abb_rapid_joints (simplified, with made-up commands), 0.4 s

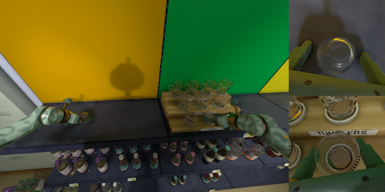R joints -12 60 8 114 -137 52 -9, 456 -416 58, 76 18 -63, 24 -97 0, 72. L joints 44 63 -56 94 -125 50 -11, 536 352 16, 59 -27 -76, -42 -91 -1, 92. Torso joints 646. Base. Camera 98 -5 499, 80 -5 -60, -6 -100 0
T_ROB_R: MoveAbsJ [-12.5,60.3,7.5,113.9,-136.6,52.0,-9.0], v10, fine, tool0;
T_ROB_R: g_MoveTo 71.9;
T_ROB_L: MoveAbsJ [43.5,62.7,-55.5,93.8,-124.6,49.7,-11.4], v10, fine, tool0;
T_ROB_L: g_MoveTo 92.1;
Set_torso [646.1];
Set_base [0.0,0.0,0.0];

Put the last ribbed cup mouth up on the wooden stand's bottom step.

T_ROB_R: MoveAbsJ [-12.1,60.3,7.2,113.7,-136.6,52.0,-9.0], v10, fine, tool0;
T_ROB_R: g_MoveTo 86.9;
T_ROB_L: MoveAbsJ [43.3,62.5,-55.5,93.3,-124.3,49.3,-11.7], v10, fine, tool0;
T_ROB_L: g_MoveTo 84.1;
Set_base [-0.1,0.2,0.0];
